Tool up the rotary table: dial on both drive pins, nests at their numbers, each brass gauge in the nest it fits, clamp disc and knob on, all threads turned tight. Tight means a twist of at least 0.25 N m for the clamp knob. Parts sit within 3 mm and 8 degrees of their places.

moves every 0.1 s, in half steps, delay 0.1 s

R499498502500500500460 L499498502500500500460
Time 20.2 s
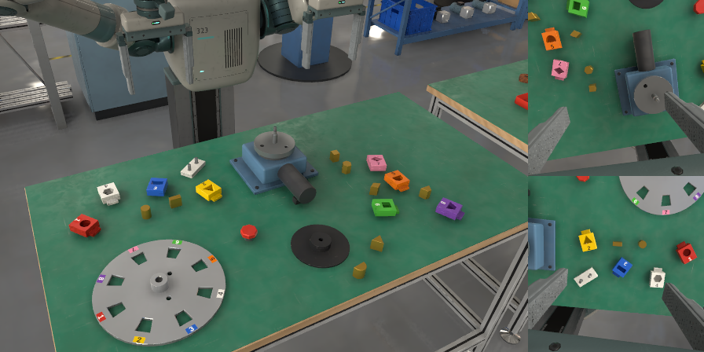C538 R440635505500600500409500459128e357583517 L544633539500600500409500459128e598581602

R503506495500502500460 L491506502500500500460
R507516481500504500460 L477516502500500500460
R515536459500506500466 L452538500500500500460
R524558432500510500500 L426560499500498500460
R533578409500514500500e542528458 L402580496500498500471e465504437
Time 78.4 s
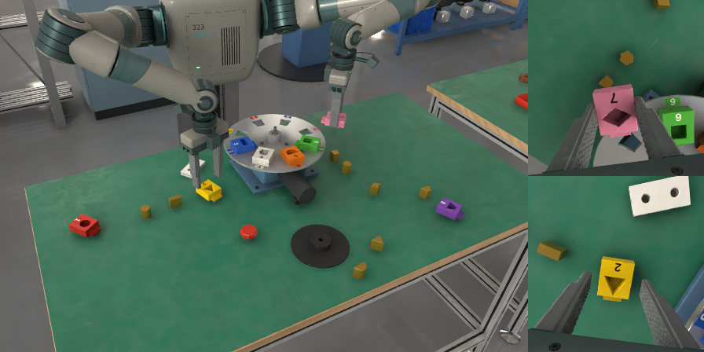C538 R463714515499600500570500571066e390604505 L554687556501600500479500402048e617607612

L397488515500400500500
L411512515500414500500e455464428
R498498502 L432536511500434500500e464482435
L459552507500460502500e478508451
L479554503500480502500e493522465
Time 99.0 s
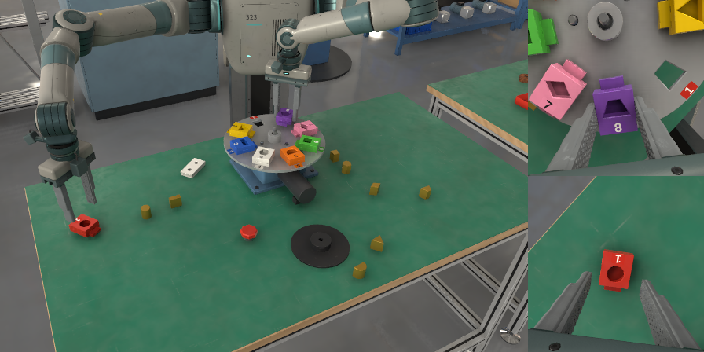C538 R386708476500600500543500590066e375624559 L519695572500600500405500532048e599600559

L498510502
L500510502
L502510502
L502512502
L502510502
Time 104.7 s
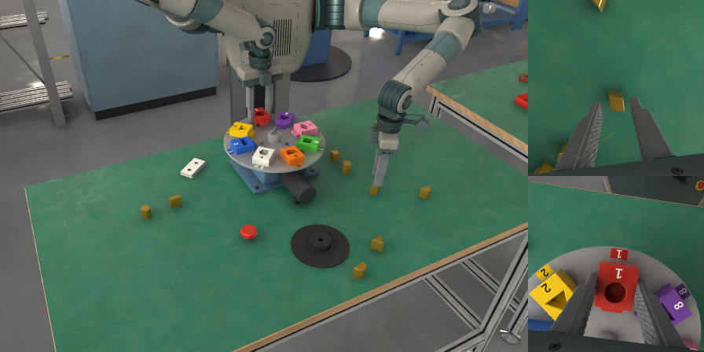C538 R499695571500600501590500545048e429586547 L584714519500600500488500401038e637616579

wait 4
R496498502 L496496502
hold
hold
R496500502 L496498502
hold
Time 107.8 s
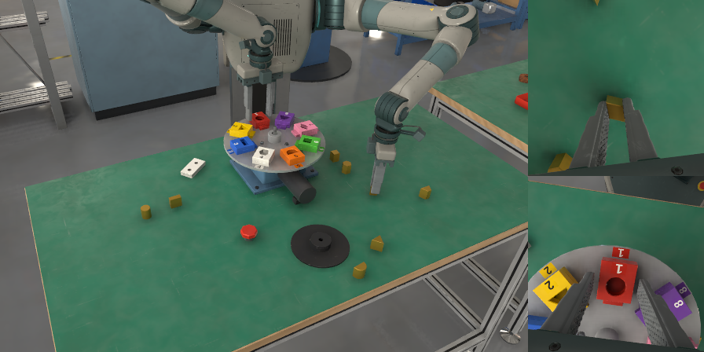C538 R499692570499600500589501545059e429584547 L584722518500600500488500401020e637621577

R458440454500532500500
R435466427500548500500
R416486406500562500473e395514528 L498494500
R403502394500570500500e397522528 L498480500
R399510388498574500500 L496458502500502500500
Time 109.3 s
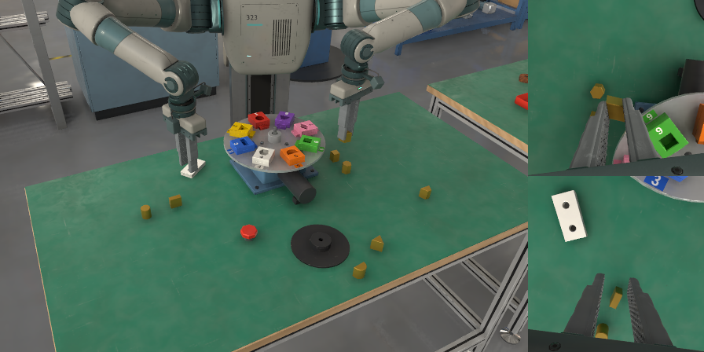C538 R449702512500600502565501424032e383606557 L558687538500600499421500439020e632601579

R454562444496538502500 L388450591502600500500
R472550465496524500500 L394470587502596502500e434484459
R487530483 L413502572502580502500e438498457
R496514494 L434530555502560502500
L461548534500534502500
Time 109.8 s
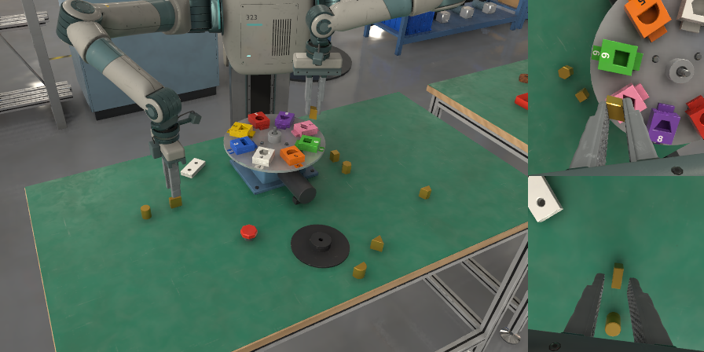C538 R440713502500600501547501412032e381616555 L536680555501600500400501502020e619594572

L481550517500516502500
L496536508
hold
hold
hold
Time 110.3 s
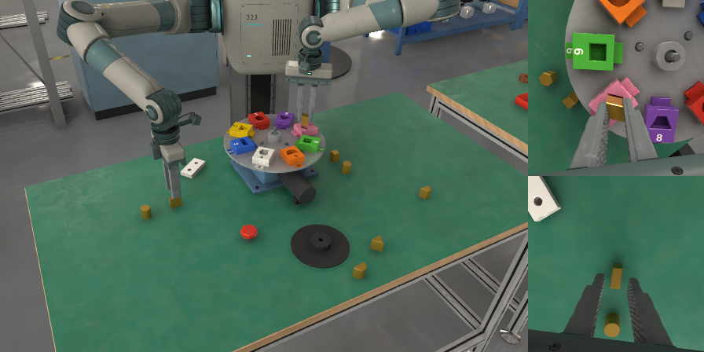C538 R441714502500600500547500412032e381616555 L533688558500600500401500513020e615599567

hold
hold
hold
R504496502 L504500502
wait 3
R502498502
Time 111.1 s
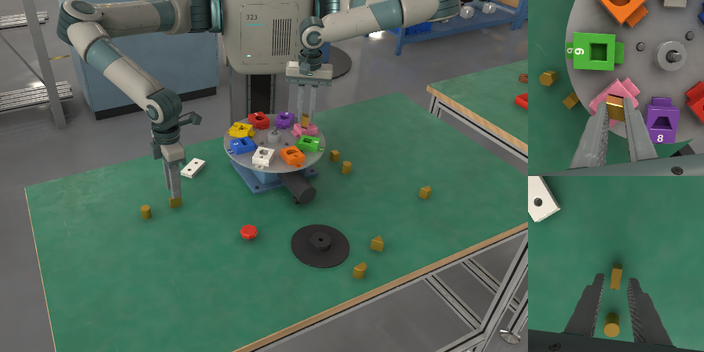C538 R441714502500600500547500412032e382616555 L533688557500600500401500512020e615600567

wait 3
L502500504
L500504506
L500508506
L500510504
L502512502
L502512502
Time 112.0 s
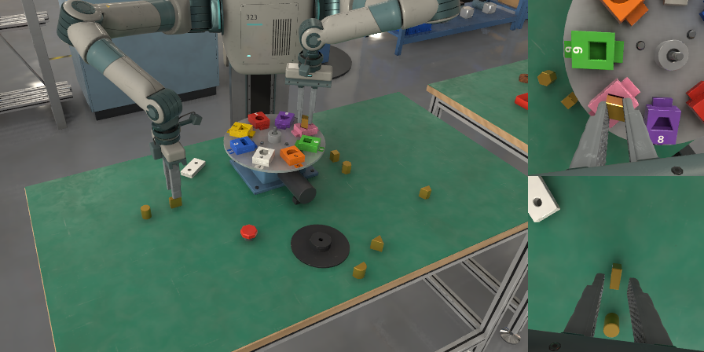C538 R441714502500600500547500412032e382616555 L533690558500600500401500512020e615600567

L502512502
L502512502
L502512502
hold
L502504504
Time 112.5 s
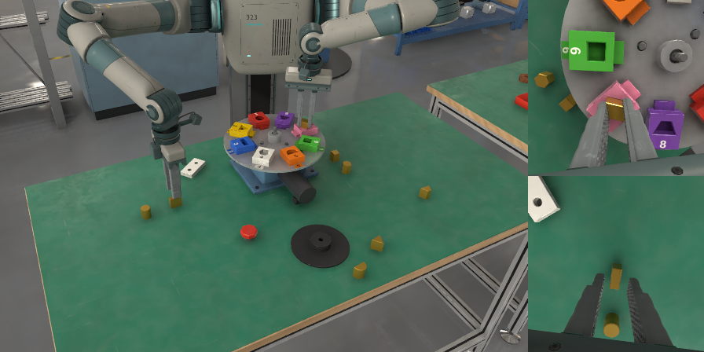C538 R441714502500600500547500412032e382616555 L533693558500600500401500512020e615602566

hold
hold
R502514502500500502500 L502500504500500498512
R502530502 L502498504
R500544502
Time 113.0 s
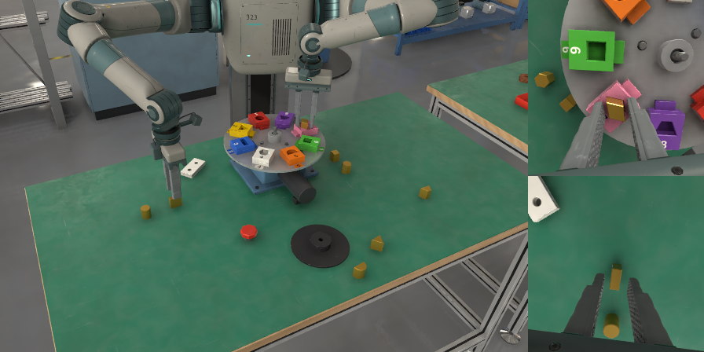C538 R441715502500600500547500412032e382616555 L533693558500600500401500513032e615603566

R498546502 L500494502
R500532504 L500480502
R500516504498500500468 L502464502e503478512
L514448497500492500500e513468521
L528440489500482500500
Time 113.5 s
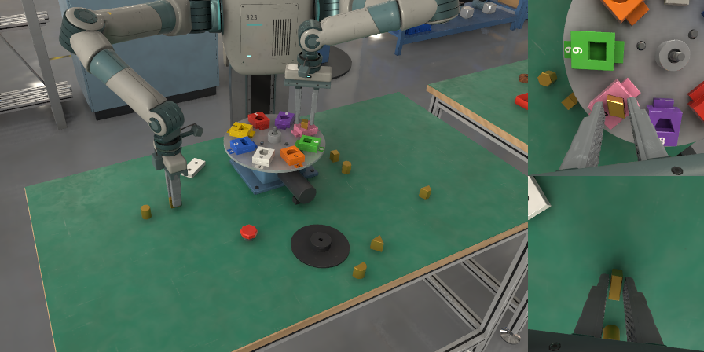C538 R441722502499600500547501412013e383620553 L533689558501600500401501512032e614601566

R502498502 L557458476500462500500
L584484460500442500507
L610512449500424500500e582518553
R502494502 L624526443500414500500e584526554
R502480502 L631536438500410500500e580532555
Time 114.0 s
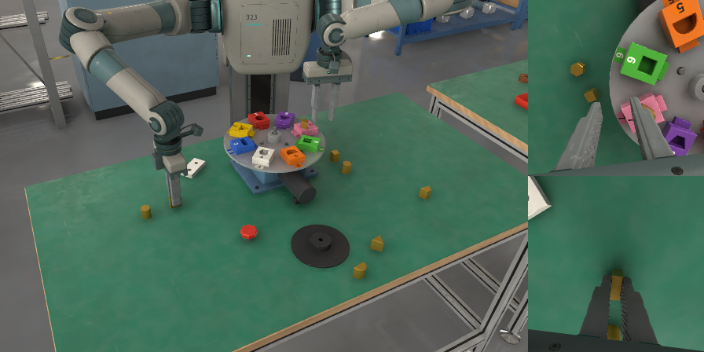C538 R441722502499600500547500412013e383620553 L548685550500600500403500476039e625598575

R502458502500498500500 L633540438500408498500e574536551
R506428506500494500500 L634544440498408498500e564538547
R514404511500486500500 L634544440498408498500e556540542
R539394528500466500500 L634544440498408498500e550540538
R564394547500440500500 L633544438500408498500e539536530
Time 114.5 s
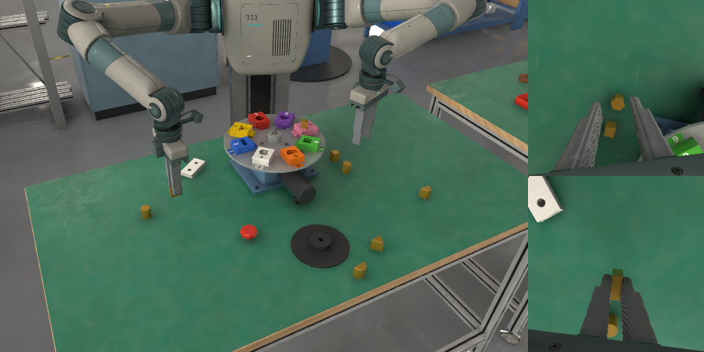C538 R442710503499600500552500414013e382616555 L576693537500600501439501421039e641605586

R587404564502420500500 L633546436500410498500e531532525
R599414574502408500500 L633546436498410498500
R605420578502402500500e547454484 L631546438498410498500
R607422580500400500500e555454482 L628544439498410498500
R608424582502400500500e561456479 L614544445498420498500
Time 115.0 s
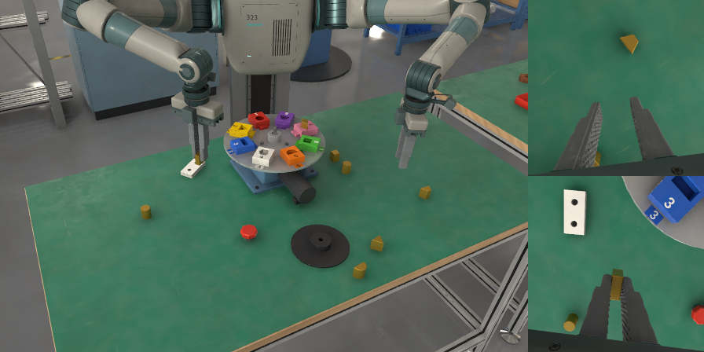C538 R461692516499600499591500459013e387605555 L604703524499600501501501400039e648612592

R605430580502400500500e565462477 L596544454498432498500
R603442578502404500500e571470473 L569544467498452498500
R595458572502410500500e569478473 L541538478498470498500
R577492559502428498500e559498471 L520526489
R554526542502448498500e545516472 L506512496498494498500
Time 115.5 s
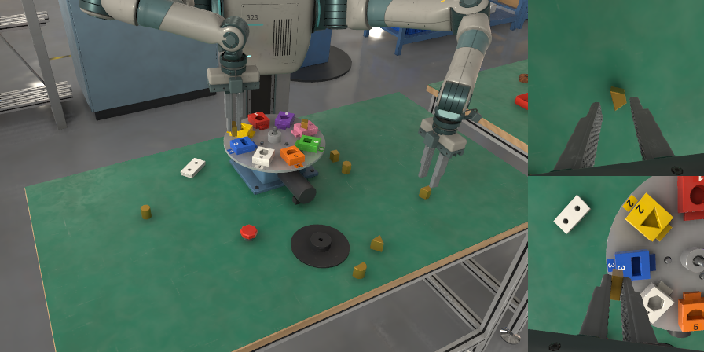C538 R483679532499600499596501527013e401596551 L621713516499600501540501408039e649618592

R529546525500470498500
R513550513500486498500
R502536506 L496496502
hold
hold
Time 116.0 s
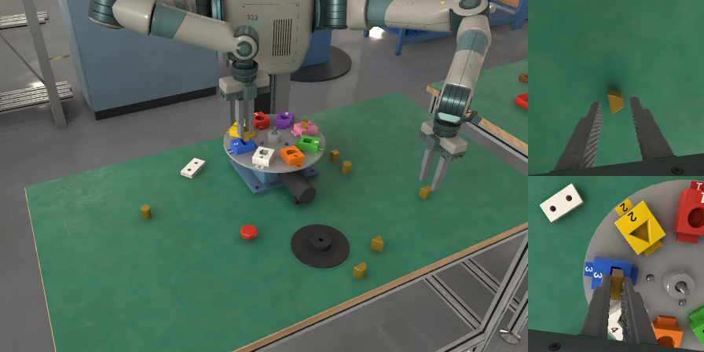C538 R489688536500600500590500544013e407600546 L621714515500600500542500409039e649619591

hold
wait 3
R494498500 L496496502
L494496502
hold
hold
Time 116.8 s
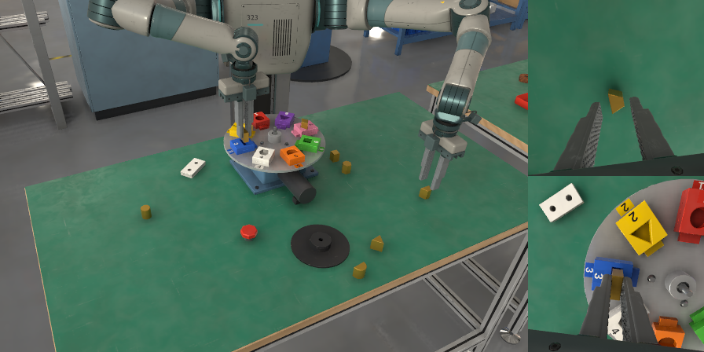C538 R488688536500600500590500544013e406601546 L621714515500600500541500409039e649619591

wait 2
R498500502
R500504502500498500500
R500508502
R500510502
R498510502
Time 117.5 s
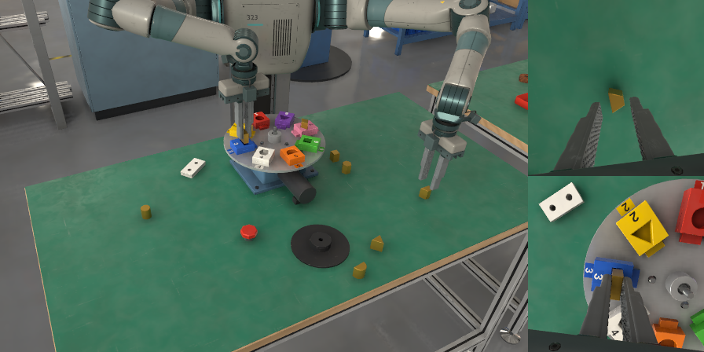C538 R488689535500600500589500545013e406601546 L620714515500600500541500409039e649619591

R498510502
R498512502
R498512502
R498512502
R498510502
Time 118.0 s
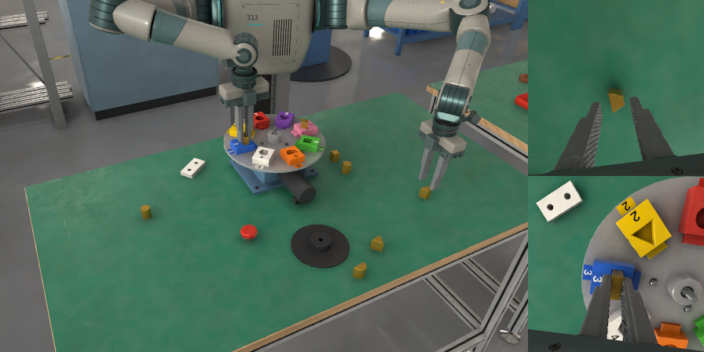C538 R488692535500600500589500545013e407603545 L620714515500600500541500409039e649619591

R498508502
hold
hold
hold
R498502504502500500512 L500514500500494500500
R498500504 L502532498500490500500
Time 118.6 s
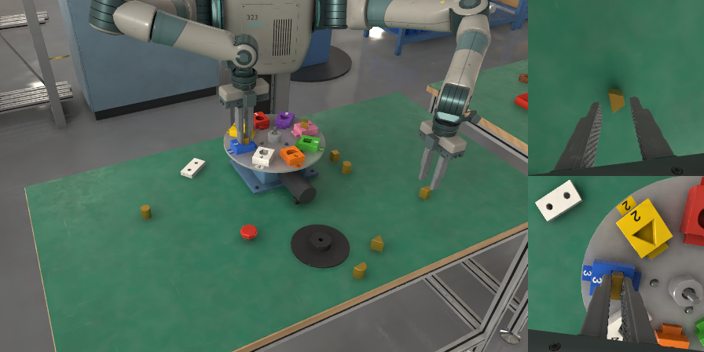C538 R488693535500600499589500545013e407604545 L620714515500600500542500409039e649619591

R498498504 L502546498
R498492502502500498500 L500546500
R498478502 L498532502
R496460500 L498514502500498498462
R486444493
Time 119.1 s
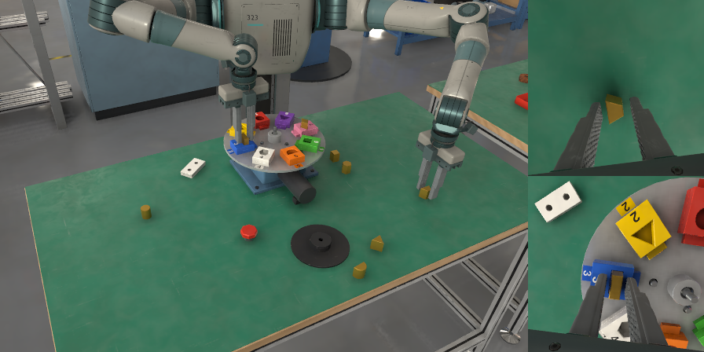C538 R488691536500600501589499545025e406604545 L621722515500600501545501411039e649623589

R467442481 L498498502
R436466461e451498524 L498498502498500500500
R407498442500502500519e435518527
R387528427e421536529
R376546419500502500500 L498494502
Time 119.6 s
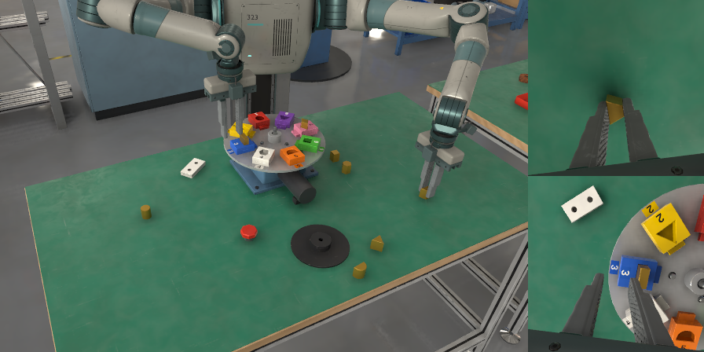C538 R478684528501600501590499545044e398601550 L621722515500600500546500411020e649623589

R374552417 L498478502
R372556417498504502500 L496456502
R372556417 L490426506500502500500
R372556417e455546520 L477406515500506500500e496454508
R374556417498502500500e465544516 L443402532500514500500
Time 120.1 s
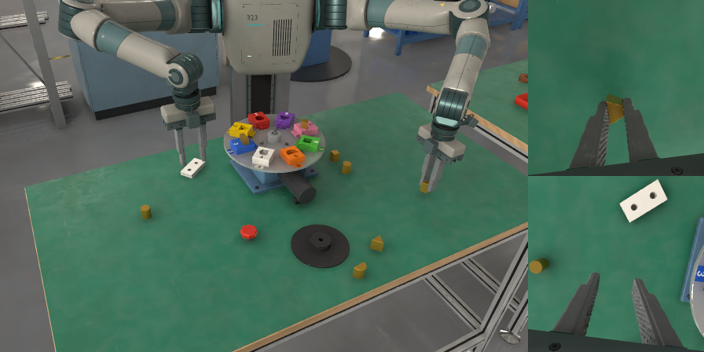C538 R451696510501600501590499543044e382612556 L620715515500600500545500411020e649621591

R376558417498502500500e474538511 L408410550502520500500
R383560423e482542505 L381426567502526500500
R397560430498502502500 L367436574502530500500
R424556449498502502500 L361444578502530500500
R451548468 L359448580502532502500
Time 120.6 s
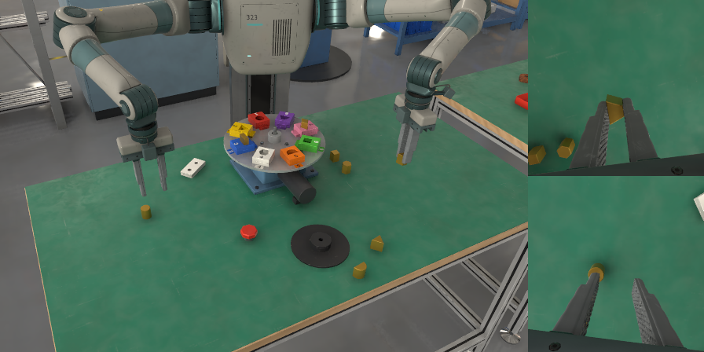C538 R427708494501600502591499542044e376621559 L599698526501600499530499405020e648610593

R475530483 L359450580502532502500e459456470
L359448580502532502500e451448466
L357448580502532502500
L357448580502532502500
L357452580502532502500
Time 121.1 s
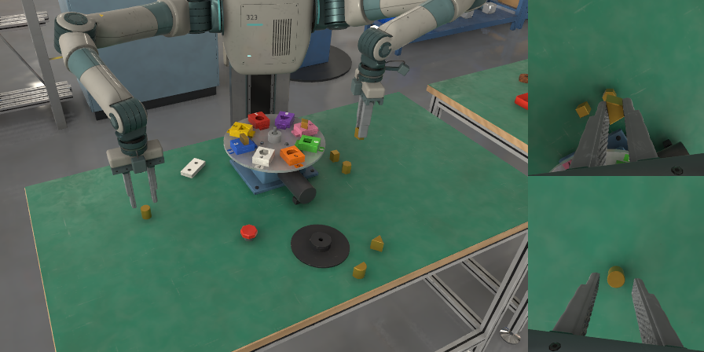C538 R423714490500600501591499541044e376625558 L570688542501600500508500400020e640599588

L357456580500532502500e408450446
L355462582500532502500e398448444
L355468582500532500500e385450443
L355476582502532502500e377458441
L363488578502530502500e373468443
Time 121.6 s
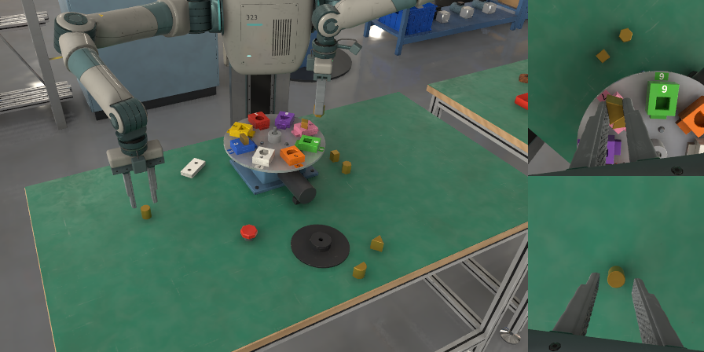C538 R423714490500600501591500541044e376625558 L540679558501600499484499401020e621588578

L381512567502526502500e384484447
L406534554502520502500
L442550537502514502500
L471552519
L490538508
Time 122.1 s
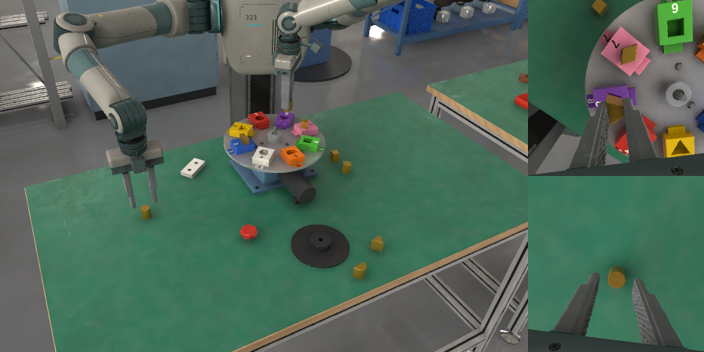C538 R422714490500600501591500541044e376625558 L519684570501600500469501405020e598584567

hold
hold
hold
hold
L502498502
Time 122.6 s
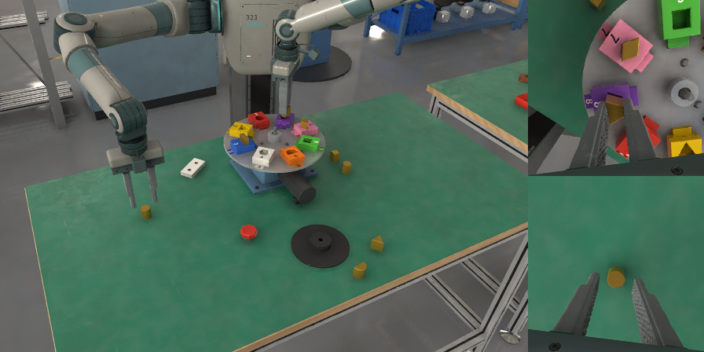C538 R422714490500600501591500541044e376625558 L518688570501600501468501405020e596587564

hold
hold
R504496504 L506498502
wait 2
R504498502
L502498504
hold
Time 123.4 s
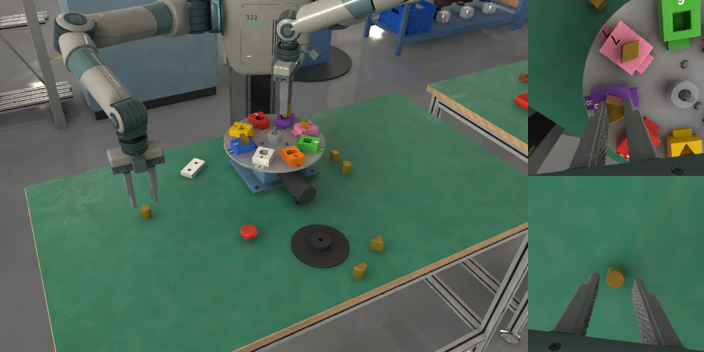C538 R423714491500600501591500541044e376625558 L519688570500600501468501405020e596587565

hold
L502500502
L498504504498500502500
L496506504
L498508504
L500510504498500500500
L502512504
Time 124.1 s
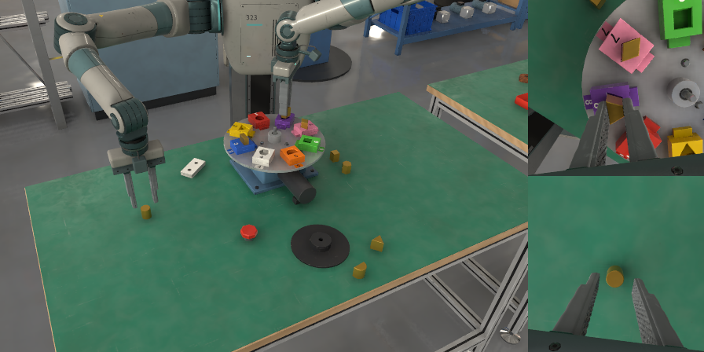C538 R423714490500600501591500541044e376625558 L518689570500600500468500405020e596588564

L502512502
L502512502
L502512502
L500512502
L500510502
